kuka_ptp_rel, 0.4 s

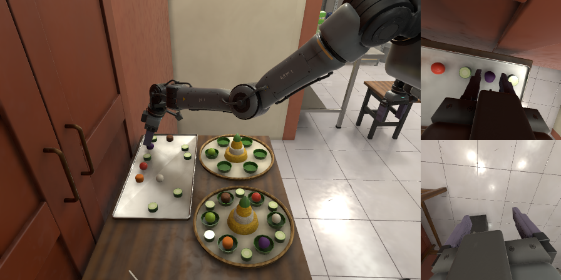R joints 0 0 16 100 -1 -100 -14, 418 -348 851, 0 0 -100, 0 -100 0, 94. L joints 26 31 25 45 -1 -68 41, 481 730 858, 8 33 -94, 97 -25 0, 42. Torso joints 524. Base. Camera -469 709 1462, 81 -20 -55, -24 -97 0

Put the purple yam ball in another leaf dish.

L: PTP_REL {A1 0.49, A2 -0.04, A3 -0.39, A4 -3.37, A5 0.12, A6 3.70, A7 -0.20}
